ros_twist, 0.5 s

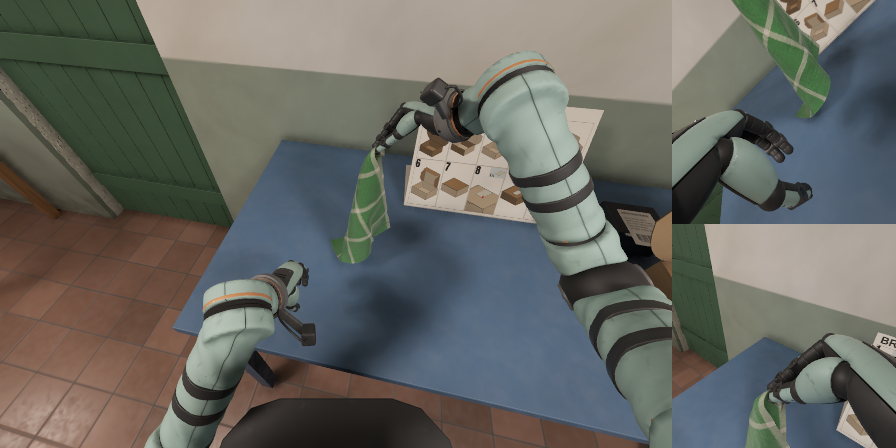R 510 -74 332, 0 64 -77, 100 1 0, 0, tips 12 37 105, 17 43 106, 3 40 105. L 346 69 122, 7 -9 -99, -98 17 -8, 35, tips 13 -16 104, 18 -62 105, 4 -63 105. Base. Head 0 46. Camera 116 -1 607, 63 0 -77, 0 -100 0

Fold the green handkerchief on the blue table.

right_twist: {linear: {x: 0.000, y: 0.000, z: 0.000}, angular: {x: 0.00, y: 0.00, z: 0.00}}
right_gripper: {position: 0.000}
right_thumb: {thumb_x: 0.000, thumb_y: 0.000, thumb_z: 0.000}
right_index: {index_x: 0.000, index_y: 0.000, index_z: 0.000}
right_middle: {middle_x: 0.000, middle_y: 0.000, middle_z: 0.000}
left_twist: {linear: {x: 0.000, y: 0.000, z: 0.000}, angular: {x: 0.00, y: 0.00, z: 0.00}}
left_gripper: {position: 0.035}
left_thumb: {thumb_x: 0.000, thumb_y: 0.000, thumb_z: 0.000}
left_index: {index_x: 0.000, index_y: 0.000, index_z: 0.000}
left_middle: {middle_x: 0.000, middle_y: 0.000, middle_z: 0.000}
cmd_vel: {linear: {x: 0.000, y: 0.000}, angular: {z: 0.000}}
head: {pan: 0.00, tilt: 0.00}
